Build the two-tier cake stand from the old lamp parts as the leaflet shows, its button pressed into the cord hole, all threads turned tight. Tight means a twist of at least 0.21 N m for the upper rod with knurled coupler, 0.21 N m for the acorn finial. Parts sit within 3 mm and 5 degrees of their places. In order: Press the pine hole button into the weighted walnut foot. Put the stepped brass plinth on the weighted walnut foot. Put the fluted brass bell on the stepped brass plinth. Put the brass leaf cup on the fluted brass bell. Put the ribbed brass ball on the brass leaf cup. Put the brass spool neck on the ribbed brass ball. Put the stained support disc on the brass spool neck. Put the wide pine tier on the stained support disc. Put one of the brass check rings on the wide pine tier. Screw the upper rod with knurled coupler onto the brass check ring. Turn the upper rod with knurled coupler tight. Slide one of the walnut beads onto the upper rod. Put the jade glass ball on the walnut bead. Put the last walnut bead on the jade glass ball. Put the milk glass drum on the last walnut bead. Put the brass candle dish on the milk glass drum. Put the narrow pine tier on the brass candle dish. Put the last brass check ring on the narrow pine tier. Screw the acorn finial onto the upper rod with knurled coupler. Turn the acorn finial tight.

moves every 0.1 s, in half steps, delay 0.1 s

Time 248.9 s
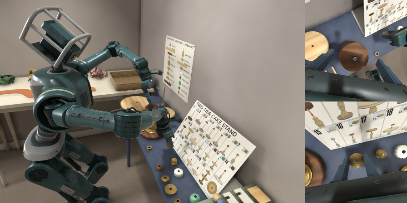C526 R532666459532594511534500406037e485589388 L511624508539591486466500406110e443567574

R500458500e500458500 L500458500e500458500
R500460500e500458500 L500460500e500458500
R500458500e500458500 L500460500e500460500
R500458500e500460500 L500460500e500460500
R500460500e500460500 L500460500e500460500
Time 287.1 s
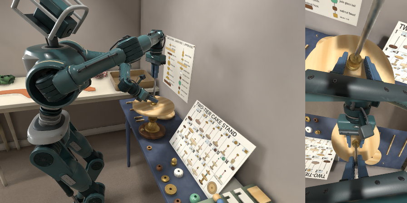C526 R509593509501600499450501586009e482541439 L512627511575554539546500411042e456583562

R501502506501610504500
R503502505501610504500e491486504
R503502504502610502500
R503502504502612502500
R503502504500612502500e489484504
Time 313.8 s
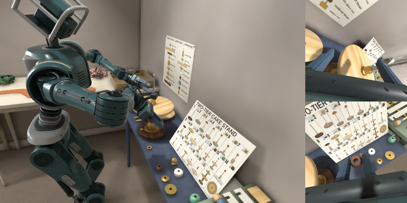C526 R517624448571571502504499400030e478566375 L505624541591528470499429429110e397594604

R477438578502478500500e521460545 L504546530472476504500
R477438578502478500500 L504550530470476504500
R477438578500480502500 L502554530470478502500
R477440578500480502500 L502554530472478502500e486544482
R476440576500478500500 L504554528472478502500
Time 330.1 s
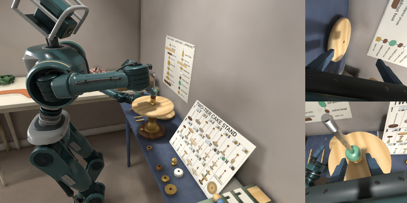C526 R503615502555577533552500414045e490560409 L507660563598519504519402501110e386627585

R494532407498506502500
R500538410498506502500
R502542410498506502500
R503546412497506505500
R505550415497506505500
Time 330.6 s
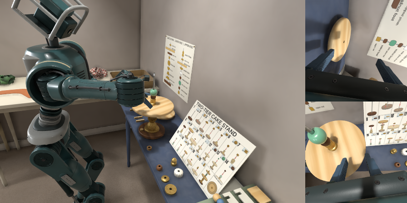C526 R502625477555578529547500412045e484566386 L507660563598519504519402501110e386627585

R513554420498508502500
R515558424498508502500e463526438
R518564425498506502500e462522442
R520568429498506502500
R523570432498506502500
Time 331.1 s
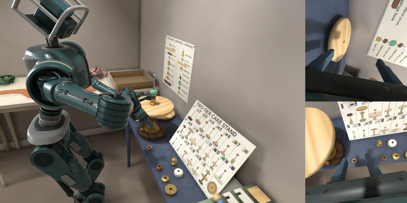C526 R506640455554580525542500409045e474573369 L507660563598519504519402501110e386627585

R525570434498506502500
R526570436498506502500
R524570436498508502500
R522564438498506502500
R520556447500504502500
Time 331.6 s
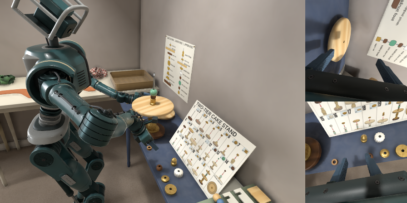C526 R512660437554582520536500407045e466579361 L507660563598519504519402501110e386627585

R514542460500504502500
R507526476
R504510489498502500500
hold
R500500502500500500500
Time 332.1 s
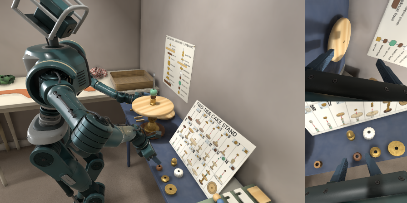C526 R515668430553583519534500406045e465581360 L507660563598519504519402501110e386627585

hold
R500500500
R502502500
R509516502
R516534507
R518548509
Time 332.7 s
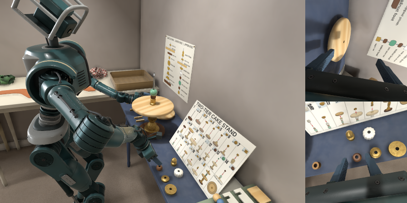C526 R517672430553583519534500406045e467582362 L507660563598519504519402501110e386627585

R518552509
R511544506
R502530502
R500520500
R500514500500500500473
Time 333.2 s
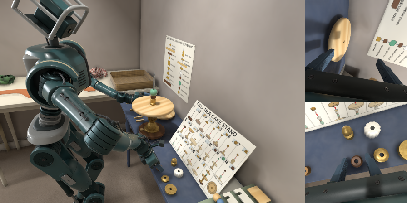C526 R519682432553583519534500406045e470588367 L507660563598519504519402501110e386627585

hold
R500502500
hold
hold
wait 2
R498472502
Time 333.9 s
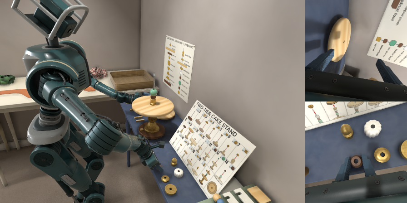C526 R519683432553583519534500406030e470589367 L507660563598519504519402501110e386627585

R498444511
R492424530500496500500e505460497
R488418551
R486414562500496500500
R485414566500494500500
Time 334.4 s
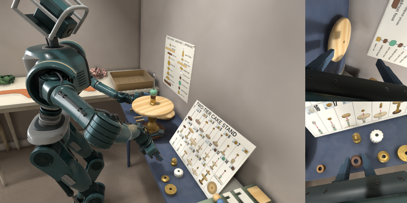C526 R517665440553583520536500407030e472579367 L507660563598519504519402501110e386627585

R485416566500494502500
R485416568500494500500
R485416566500494500500
R485416566500494500500
R485416566500494500500e527450544
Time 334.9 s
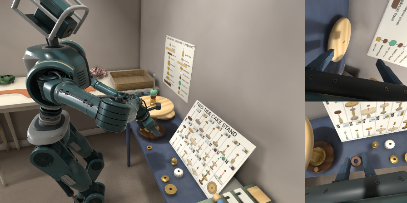C526 R513642458551583523541500409030e479570376 L507660563598519504519402501110e386627585

R485416566500494500500e524448550
R485414566500496500500
R483416567500496502500
R485414566500494500500
R484416564500494500500
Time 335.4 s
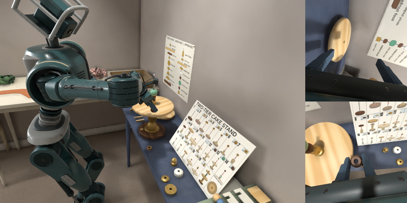C526 R509619476550583525545500411030e485556390 L507660563598519504519402501110e386627585

R485414566500494500500
R485414566500494500500
R485416566500494500500
R485416566502494500500
R486420562502494500500e493458555
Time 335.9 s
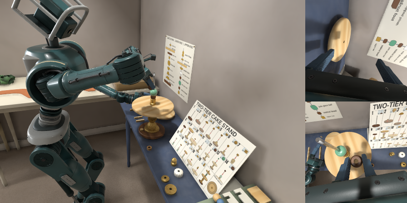C526 R505595494548583528550500413030e485544405 L507660563598519504519402501110e386627585

R488430553500496500500e489460549
R492446540
R495466525500498500500
R498484513
hold
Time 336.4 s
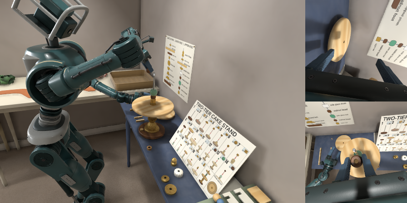C526 R502580506547583529552500415030e484538414 L507660563598519504519402501110e386627585

R500500500
hold
R502500502
R521502512
R537506523
R535512524502500500500
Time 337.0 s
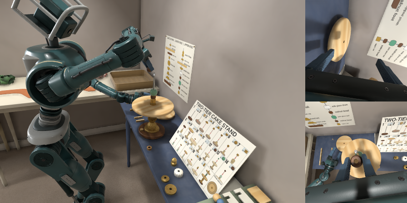C526 R505580507547583529552500415030e484539417 L507660563598519504519402501110e386627585

R524518516
R511522506
R502526502
R500534500
R500544500e504512501
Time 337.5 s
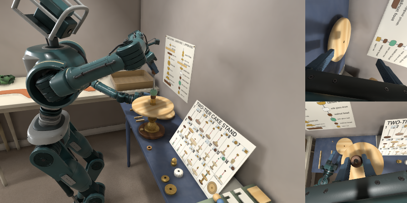C526 R509586510548583530553500415030e486543418 L507660563598519504519402501110e386627585

R500564500
R500580500
R500576500
R500562498
R498542498
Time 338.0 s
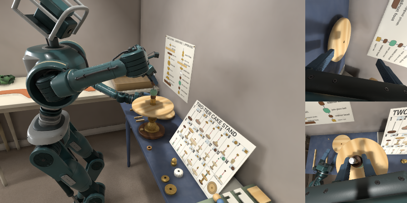C526 R509605510548583530553500415030e489551419 L507660563598519504519402501110e386627585

R500524500
R500510500
hold
hold
R500500500500500500500
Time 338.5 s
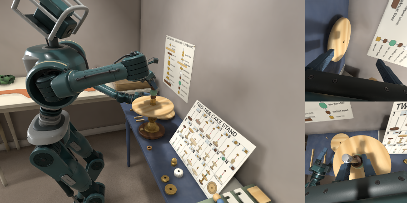C526 R509608510548582530553500415030e489552419 L507660563598519504519402501110e386627585

hold
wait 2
R502504500500500500515
R502506502498500502500
hold
R496498499
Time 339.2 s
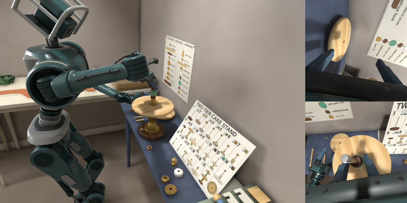C526 R510609510547583530553500415045e489552419 L507660563598519504519402501110e386627585

R481490485
R471482469500502500512
R478496443498504500500
R493518422498506502500
R507538413499506504500
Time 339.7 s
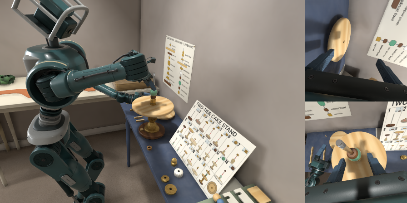C526 R505608501548583528551500414057e488551409 L507660563598519504519402501110e386627585

R517548413497506505500
R520550414496508503500e488520429
R520550416496508503500
R522550416499508504500
R526554417499508504500
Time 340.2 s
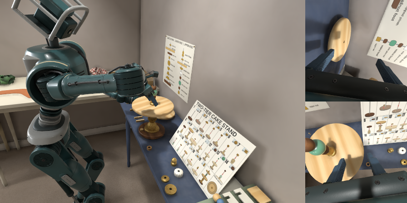C526 R509621478547585523545500411057e485559389 L507660563598519504519402501110e386627585

R529554421499508504500
R529556423497508505500
R531558422496506503500
R534558426498506502500
R537560429499508504500e476522462
